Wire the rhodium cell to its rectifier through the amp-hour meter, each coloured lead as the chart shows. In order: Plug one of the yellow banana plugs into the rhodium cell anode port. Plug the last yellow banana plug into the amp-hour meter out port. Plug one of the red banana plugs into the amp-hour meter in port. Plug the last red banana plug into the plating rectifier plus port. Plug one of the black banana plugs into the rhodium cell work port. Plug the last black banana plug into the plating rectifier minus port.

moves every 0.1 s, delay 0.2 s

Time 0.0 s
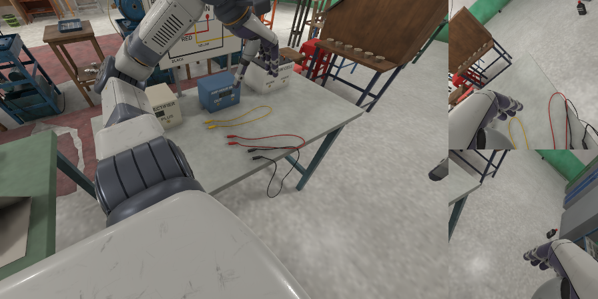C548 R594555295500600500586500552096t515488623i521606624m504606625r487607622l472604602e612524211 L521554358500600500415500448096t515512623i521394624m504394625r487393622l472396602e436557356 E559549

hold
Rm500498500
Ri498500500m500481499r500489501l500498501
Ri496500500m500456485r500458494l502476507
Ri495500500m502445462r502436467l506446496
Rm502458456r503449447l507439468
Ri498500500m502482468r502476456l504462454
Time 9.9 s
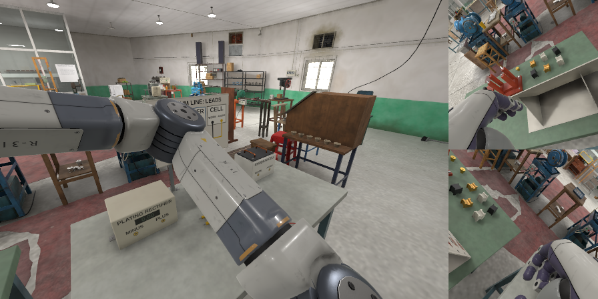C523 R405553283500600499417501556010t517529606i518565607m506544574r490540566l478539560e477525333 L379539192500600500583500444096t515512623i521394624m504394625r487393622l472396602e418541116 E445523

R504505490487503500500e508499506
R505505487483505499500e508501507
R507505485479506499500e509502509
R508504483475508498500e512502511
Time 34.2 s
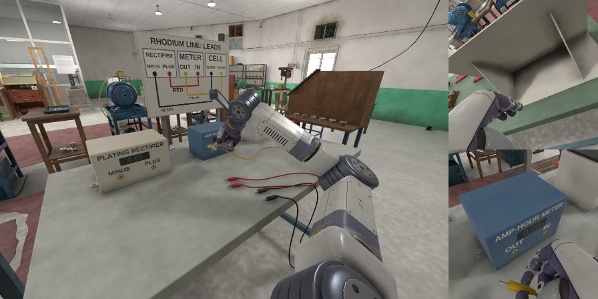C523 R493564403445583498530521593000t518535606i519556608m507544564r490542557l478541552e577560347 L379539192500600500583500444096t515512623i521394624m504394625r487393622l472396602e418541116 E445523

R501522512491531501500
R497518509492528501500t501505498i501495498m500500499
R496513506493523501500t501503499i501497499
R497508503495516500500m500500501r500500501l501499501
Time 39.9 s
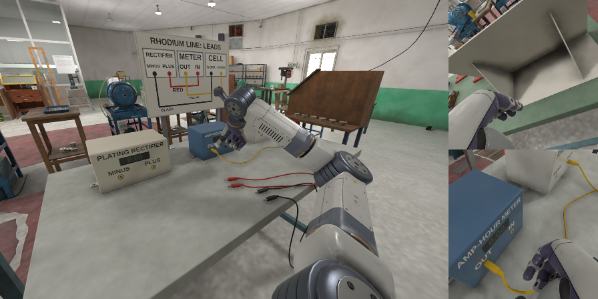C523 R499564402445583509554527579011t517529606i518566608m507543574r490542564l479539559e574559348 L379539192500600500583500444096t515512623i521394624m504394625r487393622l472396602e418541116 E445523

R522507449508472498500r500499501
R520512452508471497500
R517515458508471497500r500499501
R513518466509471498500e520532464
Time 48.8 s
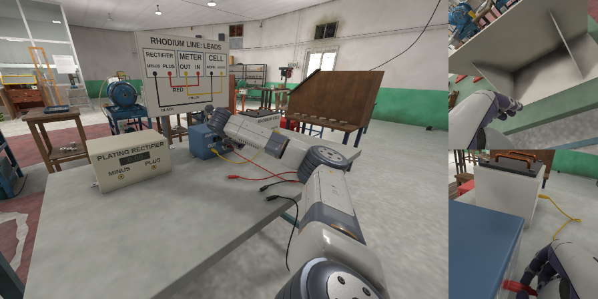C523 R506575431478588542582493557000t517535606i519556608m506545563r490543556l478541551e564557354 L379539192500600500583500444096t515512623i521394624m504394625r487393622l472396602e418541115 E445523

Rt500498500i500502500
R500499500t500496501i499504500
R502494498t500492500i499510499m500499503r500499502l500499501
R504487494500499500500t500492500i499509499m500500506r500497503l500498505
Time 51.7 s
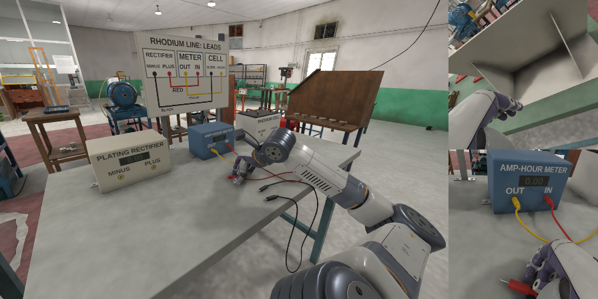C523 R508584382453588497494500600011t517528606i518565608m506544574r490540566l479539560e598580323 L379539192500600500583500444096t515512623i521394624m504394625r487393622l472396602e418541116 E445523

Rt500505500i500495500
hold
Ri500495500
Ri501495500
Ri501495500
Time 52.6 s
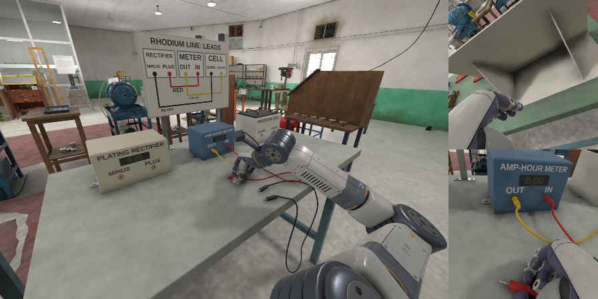C522 R508584382453588498494499600002t518534606i519557608m506544574r490540566l479539560e598580323 L379539192500600500583500444096t515512623i521394624m504394625r487393622l472396602e418541116 E445523

R500502500t501507497i501494497l501500497
R500500500t500506498m500500497
R499494500t500507498i501493498m500500497r500500497l501501498
R497485499499501500500m500500497l500500498e494498510
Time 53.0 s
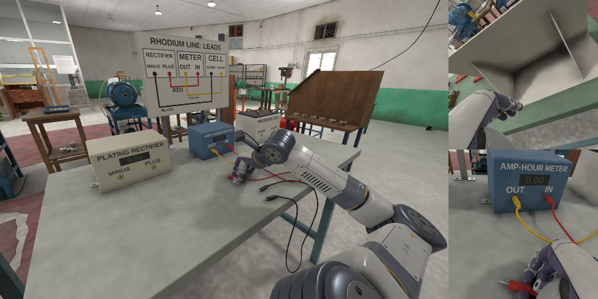C522 R508584382453588498494499600001t518535605i519556607m506544572r490540563l479539557e598580323 L379539192500600500583500444096t515512623i521394624m504394625r487393622l472396602e418541116 E445523

R491474496497507501500t501505498i501495498m500500497r500500497l500500498e488490520
R483468492495514502500t501503499i501497499m500500497r500500497l500500498e482482529
R469467486493519503500m500500497l500501498
R457470482492521503500t500504498i500497498m500500497r499501498l500501498
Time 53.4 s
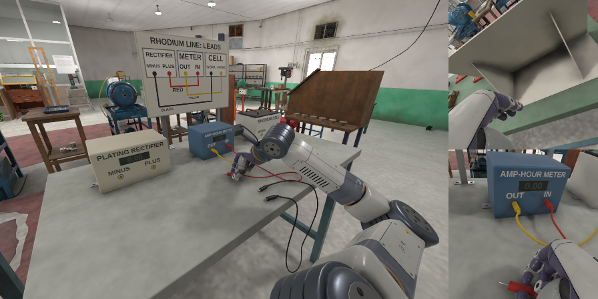C523 R507578382453588498498501600000t517535606i519556608m506544568r491540560l479540555e595578327 L379538192500600500583500444096t515512623i521394624m504394625r487393622l472396602e418541116 E445523

R447478480491522503500i500495497
R442486479491522503500t501505497m500501498r500501499l500501498
R439494481491522503500t501506497i501494496m500501498r500501499
R437501484492522503500t501507497i501493496r500501499e432457531
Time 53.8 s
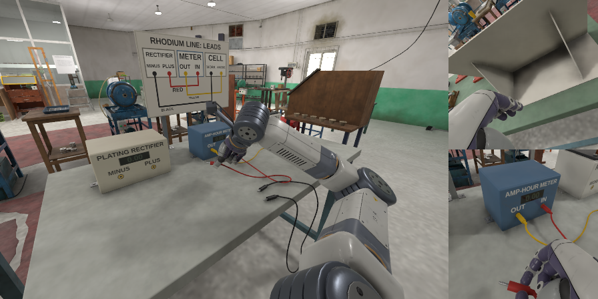C523 R491567375449586502525512596001t518535606i518556608m506544565r490541558l479541553e581564343 L379538192500600500583500444096t515512623i521394624m504394625r487393622l472396602e418541116 E445523

R439508490492522503500
R442513495492523504500t501508496i502492496r500501499
R452517502491522504500
R463518508492521504500
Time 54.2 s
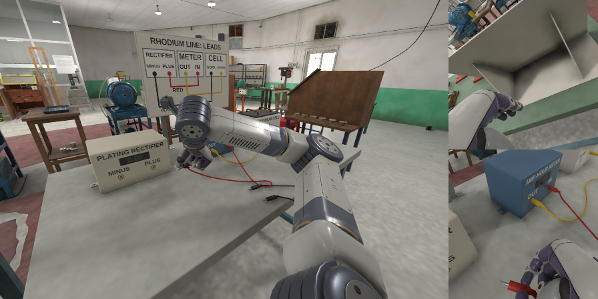C523 R467567369447585509552524582001t518535606i519556608m506545563r490542557l478541551e556548356 L379539192500600500583500444096t515512623i521394624m504394625r487393622l472396602e418541116 E445523

R475516511493519503500
R485513509494515502500
R493507506t501507497i500493497
R498502502499503501500t500504499i499495498
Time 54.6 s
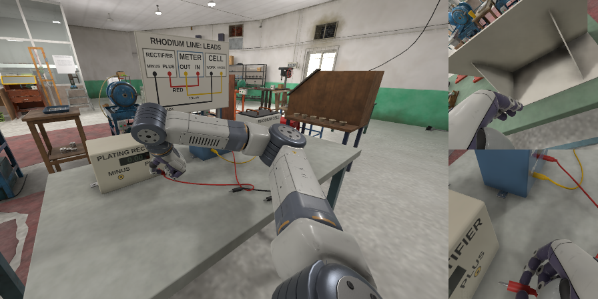C523 R451573371447583515571535561001t518535606i520556608m506545563r490542556l478541551e536544359 L379539192500600500583500444096t515512623i521394624m504394625r487393622l472396602e418541116 E445523

Ri500496498m500500501
Rr500500501l500500501
Rm500500502
hold
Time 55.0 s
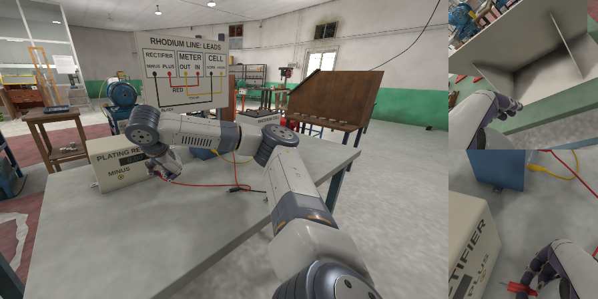C523 R449575373447583516575537554001t517534606i519556608m506545563r490542556l478541551e534544359 L379539192500600500583500444096t515512623i521394624m504394625r487393622l472396602e418541116 E445523

hold
hold
R501500500
hold
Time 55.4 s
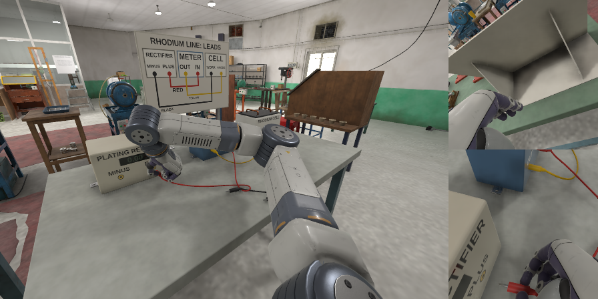C523 R449575373447583516575537554001t517534606i519556608m506545565r490542557l478541552e534544359 L379539192500600500583500444096t515512623i521394624m504394625r487393622l472396602e418541116 E445523

hold
hold
hold
R499500501500501500500
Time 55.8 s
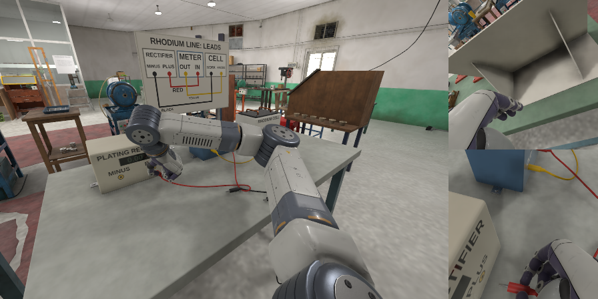C523 R449575373447583516575537554001t517534607i519556608m506545565r490542557l478541552e534544359 L379539192500600500583500444096t515512623i521394624m504394625r487393622l472396602e418541116 E445523

R495500505499504499500
R491500510498507498500
R491500510499506499500
R493500508
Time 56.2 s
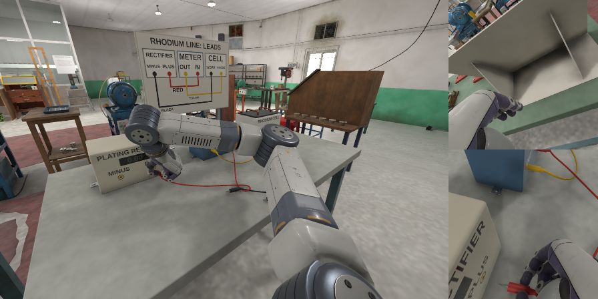C523 R448575374448583517576537553001t517534607i519556608m506545565r490542557l478541552e533544359 L379539192500600500583500444096t515512623i521394624m504394625r487393622l472396602e418541116 E445523

R496500506500501500500
R497500505
R497500504
R497499503
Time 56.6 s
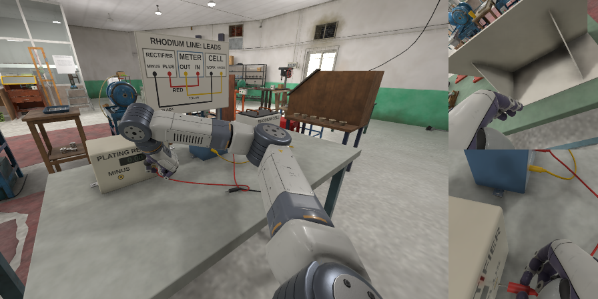C523 R446575377449584519580537548001t517534607i519556608m506545565r490542557l478541552e529543359 L379539192500600500583500444096t515512623i521394624m504394625r487393622l472396602e418541116 E445523

hold
R499500501i500495498
Rt501505497i500494497m500500499
Rt502506497i501494497
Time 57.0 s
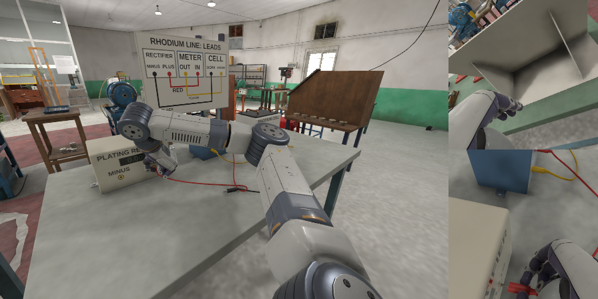C522 R445575378450584519580537548001t517534606i519556608m506545565r490542557l478541552e528543359 L379539192500600500583500444096t515512623i521394624m504394625r487393622l472396602e418541116 E445523

Rt502507497i502493496m500500498r499501499l500500499
Rt502508497i502492496
R499500501t502512495i502489494l501500500
R498500502t503518490i503483489m500500501
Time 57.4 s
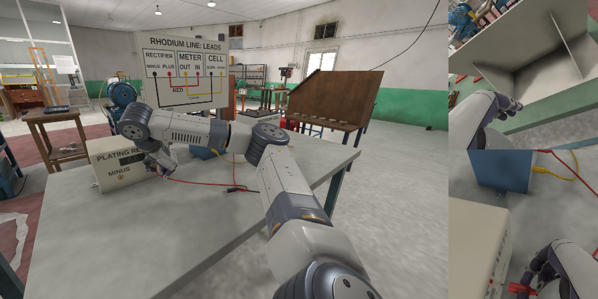C523 R445575378450584519580537548001t517534606i519556608m506545564r490543557l478541552e528543359 L379539192500600500583500444096t515512623i521394624m504394625r487393622l472396602e418541116 E445523

R496500504t504521487i503480486m500500501
R494500505
R494501507m500500499e496496499
R494502508l500500499
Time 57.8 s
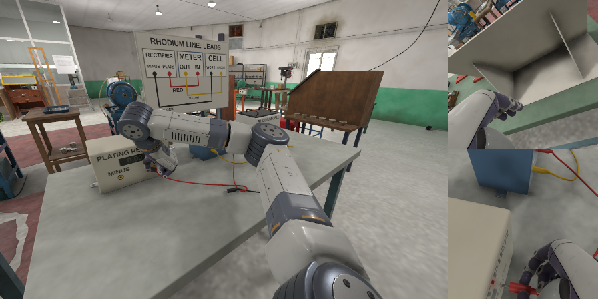C522 R444575379450584519580537548000t516535606i519556608m506545564r489543557l478541551e527543359 L379539192500600500583500444096t515512623i521394624m504394625r487393622l472396602e418541116 E445523

R494501508r500500499
R494501508
R494501508
hold
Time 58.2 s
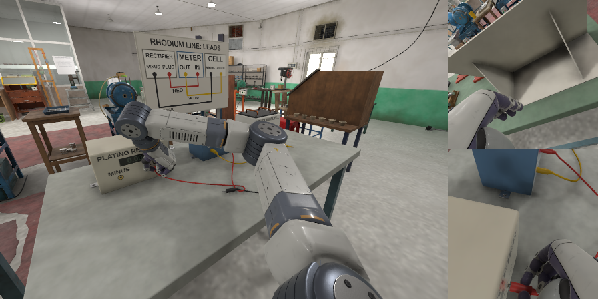C522 R443575380450584519580537548000t515536606i518556609m506545563r489543556l478542551e526542359 L379539192500600500583500444096t515512623i521394624m504394625r487393622l472396602e417542116 E445523

hold
hold
R499501503
R502500500
R503500498
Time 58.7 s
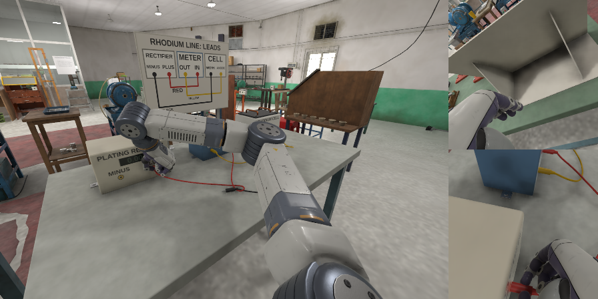C522 R442575381450584519580537548000t514536606i518556609m506545563r490543556l478541551e525542359 L379539192500600500583500444096t515512623i521394624m504394625r487393622l472396602e418541116 E445523

R503500498
hold
hold
Rt503521486
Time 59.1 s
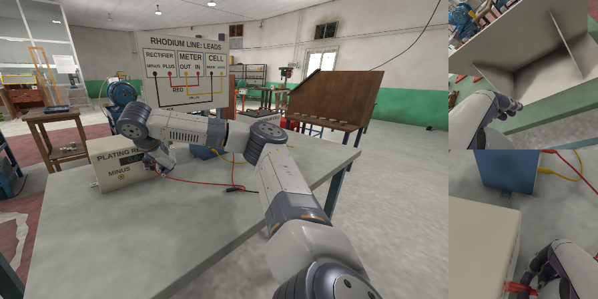C523 R443575380449584519579537548000t516535607i519555609m506545563r490543556l478541551e527542359 L379539192500600500583500444096t515512623i521394624m504394625r487393622l472396602e418541115 E445523

R502500499
hold
Rt501512494i502489494
Rt501500500i500499500
R501500500t500498500i500502500
Rt500496500i499504500
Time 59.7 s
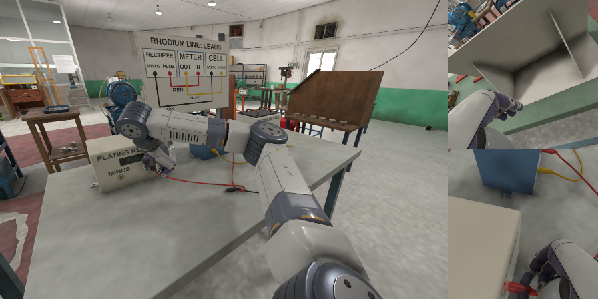C523 R443575380449584519579537548000t516535607i519555609m506545563r490543556l478541551e527542359 L379539192500600500583500444096t515512623i521394624m504394625r487393622l472396602e418541115 E445523

R501497499t500492501i499510499m500499503r500499502l500499501
R505491497t501491501i499510499m500499506r501497503l501498505
R512484493501497500500t501498499i499506499r500499505l500499504
R519480489503491500500i500501500m500500506r500499503l501498504
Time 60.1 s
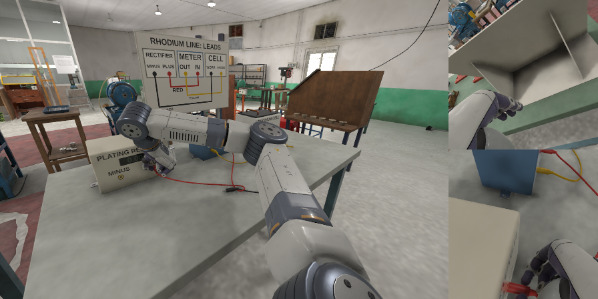C523 R443575380450584519580537548007t516530607i518560609m506544563r490543556l478541551e527542359 L379539192500600500583500444096t515512623i521394624m504394625r487393622l472396602e418541116 E445523

R531480485504484499500i500499500m500500506r500500502l501499504
R545482483506479499500r500501504l501499504
R556486482507477499500t500501500r500500504l500501503
R563490482507476498500m500500501r500500503l500500502
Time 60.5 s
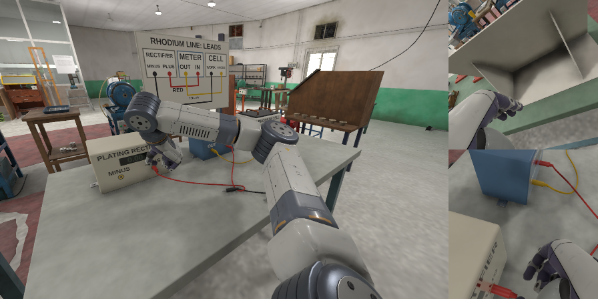C523 R451567376448584516574535558012t517528606i517566608m506543571r490541561l479539556e535542359 L379539192500600500583500444096t515512623i521394624m504394625r487393622l472396602e418541116 E445523

R566494482507475498500l500500501
R566497483507475498500r500499501
R566500483507475498500
R566502484506476498500r500499501e561550458
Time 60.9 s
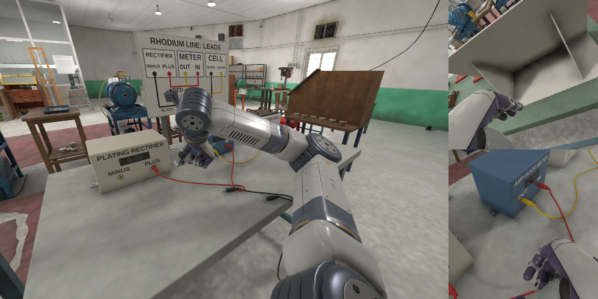C523 R475563369446584507551527582011t517529606i517566608m506543574r490541565l479539559e562551354 L379539192500600500583500444096t515512623i521394624m504394625r487393622l472396602e418542116 E445523

R566504485506476498500r500500501e553557453
R565507485506475499500e546556445
R565509486507475498500e545544434
R564510486507475498500e540535428
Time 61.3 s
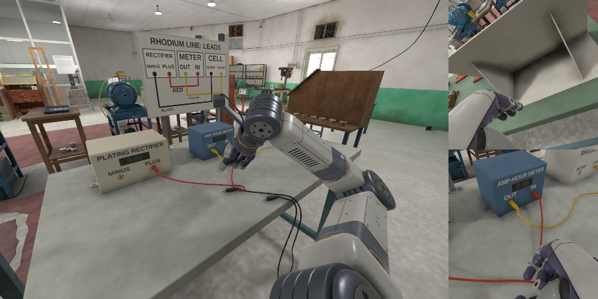C523 R501563362447585497522517596011t517529606i517566608m506543574r490540566l478539560e587570338 L379539192500600500583500444096t515512623i521394624m504394625r487393622l472396602e418542116 E445523

R559512487508475498500
R552514490508475499500
R538516493507478499500
R525517496505481498500e498523480
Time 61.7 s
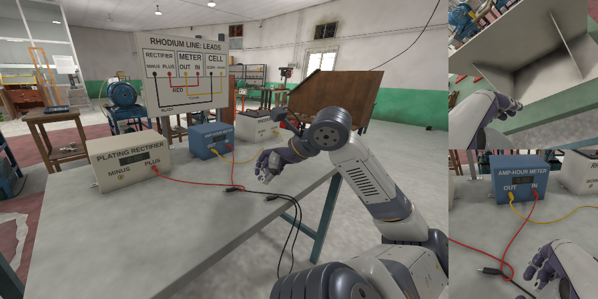C522 R527568356451586488488507599011t517529606i517566608m506543574r490540566l479539560e602587312 L379539192500600500583500444096t515512623i521394624m504394625r487393622l472396602e418542116 E445523

R513514497503487498500e497515491
hold
R501502500
hold
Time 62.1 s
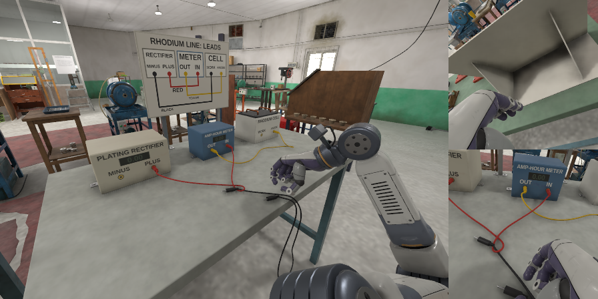C523 R538574354456588482463500593011t517529606i517566608m506543574r490540566l479539560e602597302 L379539192500600500583500444096t515512623i521394624m504394625r487393622l472396602e418541116 E445523

R500500500500500500500
R499501500
R497506500
R494513500500502500500
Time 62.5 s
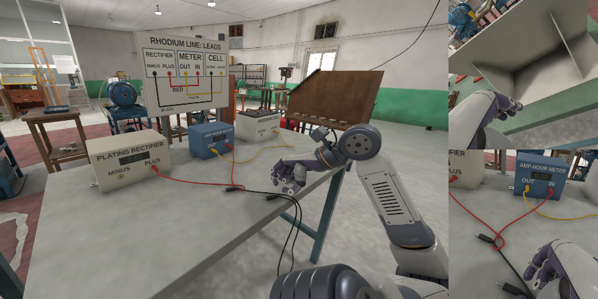C523 R539574354457588482462500592011t517529606i517566608m506543574r490540566l479539560e602597302 L379538192500600500583500444096t515512623i521394624m504394625r487393622l472396602e418541116 E445523

R493519500
R494521501501502500500
R496518501
R498513501500501500500e497508493
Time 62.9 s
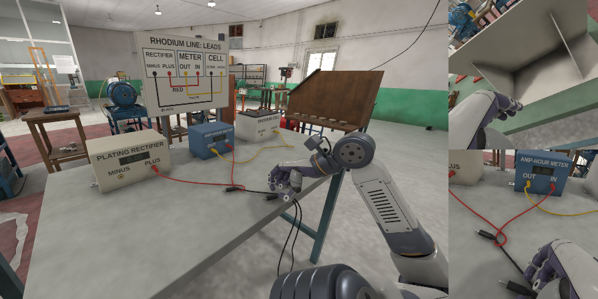C523 R536579354456588482463500593011t517529606i517566608m506543574r490540566l479539560e602599299 L379538192500600500583500444096t515512623i521394624m504394625r487393622l472396602e418541116 E445523

R499507501e497505498
hold
hold
hold
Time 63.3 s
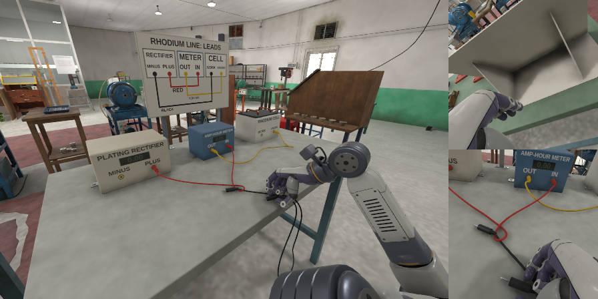C522 R536584355456588484464499593010t517529606i518565607m506543574r490540566l479539560e601602296 L379539192500600500583500444096t515512623i521394624m504394625r487393622l472396602e418541116 E445523

Rt500504500i500496501
Rt500505500
hold
Ri501495500
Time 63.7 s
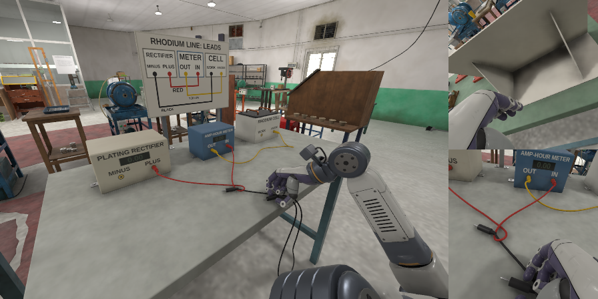C522 R536584355456588484464499593008t518530606i518564608m506543574r490540566l479539560e601602296 L379539192500600500583500444096t515512623i521394624m504394625r487393622l472396602e418541116 E445523

Ri501495500
Rt500501500i501495500
Rt499497500i500495500
Rt500498500i500499500
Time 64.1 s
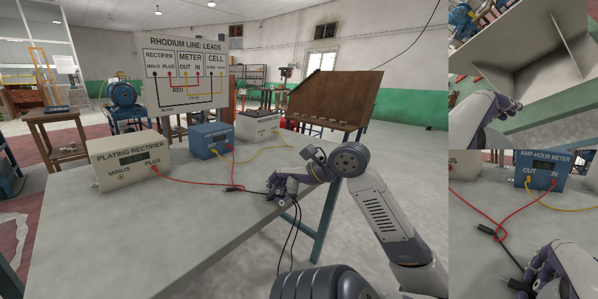C522 R536584355456588484464499593003t518534606i519559608m506543574r490540566l479539560e601602296 L379539192500600500583500444096t515512623i521394624m504394625r487393622l472396602e418541116 E445523

Rt500502499i500497498m500500499r500500499l500500499
Rt501506498i501495497m500500497r500500497l501500497
R500501499t500508497i501493497
R501494501m500500497r500500497l501501497
